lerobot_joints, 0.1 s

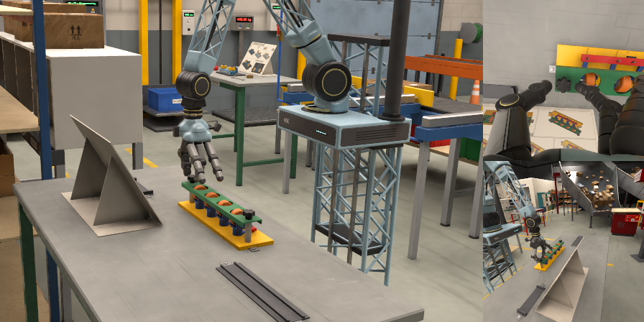R joints 12 30 13 129 -17 22 -77, 554 -5 112, 0 0 -100, -5 100 0, 43, tips 0 -34 176, 30 125 157, 0 32 178, -30 124 157. Torso joints 608. Base. Camera 1297 1668 645, -47 -85 -26, -88 47 3
{"j1.pos": 12.0, "j2.pos": 30.1, "j3.pos": 13.1, "j4.pos": 128.9, "j5.pos": -17.3, "j6.pos": 22.4, "j7.pos": -77.4, "grip.pos": 28, "thumb_x.pos": 0.0, "thumb_y.pos": -34.0, "thumb_z.pos": 176.0, "index_x.pos": 30.3, "index_y.pos": 124.6, "index_z.pos": 157.1, "middle_x.pos": 0.0, "middle_y.pos": 32.3, "middle_z.pos": 178.3, "ring_x.pos": -30.3, "ring_y.pos": 124.5, "ring_z.pos": 156.6, "t1.pos": 608.2, "forward.pos": 0.0, "left.pos": 0.0, "turn_left.pos": 0.0}

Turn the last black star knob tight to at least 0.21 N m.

{"j1.pos": 18.5, "j2.pos": 31.1, "j3.pos": 20.7, "j4.pos": 128.9, "j5.pos": -26.6, "j6.pos": 23.8, "j7.pos": -97.8, "grip.pos": 28, "thumb_x.pos": 0.0, "thumb_y.pos": -34.3, "thumb_z.pos": 176.1, "index_x.pos": 30.3, "index_y.pos": 125.0, "index_z.pos": 157.3, "middle_x.pos": 0.0, "middle_y.pos": 32.7, "middle_z.pos": 178.5, "ring_x.pos": -30.3, "ring_y.pos": 123.8, "ring_z.pos": 157.1, "t1.pos": 608.2, "forward.pos": 0.0, "left.pos": 0.1, "turn_left.pos": 0.0}
